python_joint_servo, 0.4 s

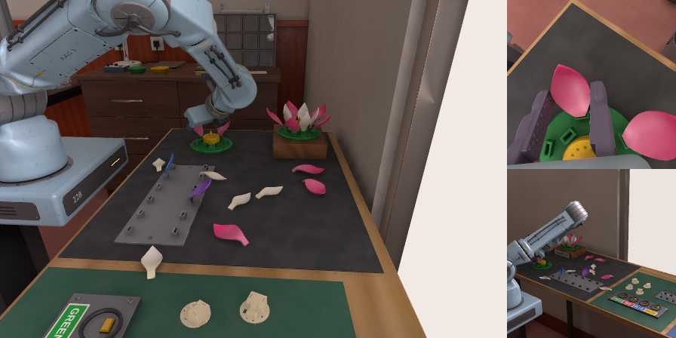R joints 25 61 59 113 -20 57 55, 408 225 47, -56 53 -64, 66 75 3, 37. Torso joints 427. Camera 609 -618 324, -6 90 -44, 100 7 0
arm.servo_j([0.430, 1.073, 1.035, 1.968, -0.344, 0.993, 0.953])
arm.gripper.move(0.037)
torso.move(0.427)

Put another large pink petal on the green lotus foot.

arm.servo_j([0.423, 1.076, 1.033, 1.959, -0.343, 0.997, 0.954])
arm.gripper.move(0.041)
